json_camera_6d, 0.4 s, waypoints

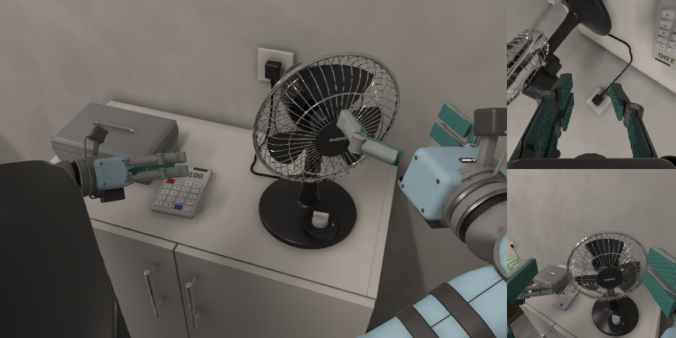R 161 -59 533, -27 -60 75, 95 -1 33, 120. L -154 -5 868, 83 -12 54, -53 10 84, 46. Camera 743, 1 -74 -68
{"right": {"position": [0.161, -0.059, 0.533], "rotation": [0.184, -0.802, -0.569, 0.945, -0.015, 0.327], "gripper": 0.120}, "left": {"position": [-0.154, -0.005, 0.868], "rotation": [0.160, 0.987, -0.021, -0.530, 0.104, 0.841], "gripper": 0.046}}

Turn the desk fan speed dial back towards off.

{"right": {"position": [0.161, -0.059, 0.533], "rotation": [0.184, -0.801, -0.569, 0.945, -0.015, 0.327], "gripper": 0.120}, "left": {"position": [-0.107, 0.009, 0.863], "rotation": [0.352, 0.846, -0.402, -0.391, 0.523, 0.757], "gripper": 0.046}}
